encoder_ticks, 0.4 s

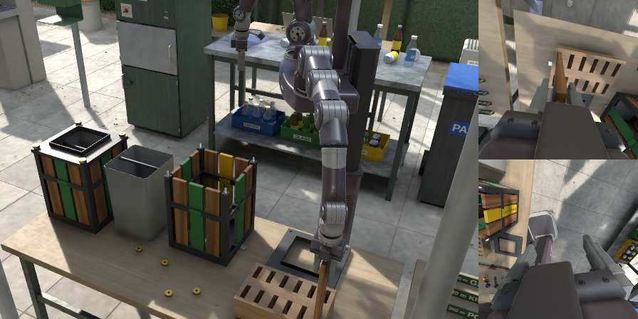R joints 22 5 24 128 0 23 -22, 300 -282 618, 0 0 -100, 0 -100 0, 94. L joints 91 98 -9 61 0 31 -27, 52 675 306, 0 0 -100, 90 -45 0, 37. Torso joints 975. Base. Camera 347 1718 1323, -2 -86 -51, -100 1 2
2294,2104,2326,3503,2048,2308,1801,94,3083,3162,1942,2738,2048,2396,1736,37,975,0,0,2048

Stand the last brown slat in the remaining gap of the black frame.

2294,2104,2326,3503,2048,2308,1801,94,3081,3159,1944,2742,2048,2394,1738,37,975,0,0,2048
